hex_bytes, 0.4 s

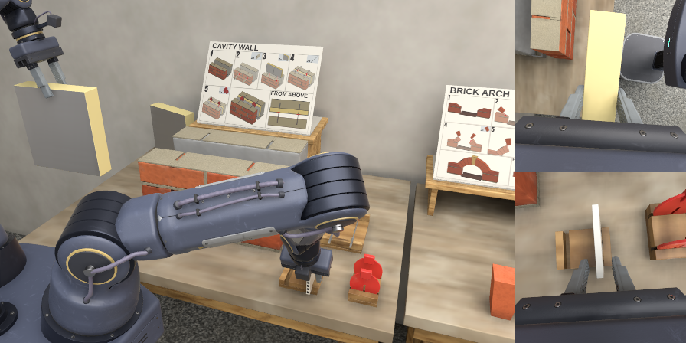R 116 706 854, 16 87 47, 94 0 -34, 34. L -507 292 1071, 31 95 -11, -34 0 -94, 45. Base. Camera 766, -1 44 90, 100 2 0

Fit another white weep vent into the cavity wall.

7D67FB884800800800B07800800800800800800A7F800800800
